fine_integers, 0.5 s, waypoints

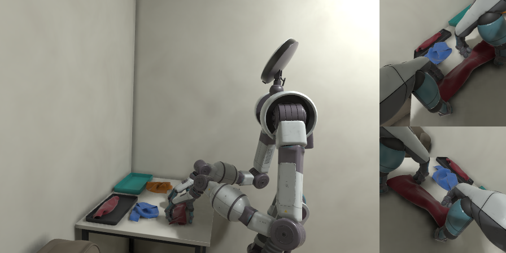R 517 -25 20, 0 0 -100, 94 35 0, 80, tips 21 8 153, 30 108 154, 6 108 154. L 489 134 20, 0 0 -100, -100 5 0, 85, tips 21 -5 153, 30 -110 155, 5 -111 154. Base. Camera 266 1400 704, 16 -98 -14, -98 -17 6
51662,-2469,1976,17957,25768,-11,7984,2096,762,15329,3030,10780,15448,553,10794,15399,48950,13391,2030,21603,-22791,29,8534,2102,-477,15350,3021,-11022,15487,543,-11079,15436,0,0,0

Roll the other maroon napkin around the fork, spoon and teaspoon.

51655,-2470,1676,17969,25795,-51,7631,2111,1059,15328,2958,10635,15450,613,10705,15433,48949,13391,1830,21601,-22789,25,8498,2106,-449,15348,2921,-11022,15487,593,-11036,15477,-14,-4,0
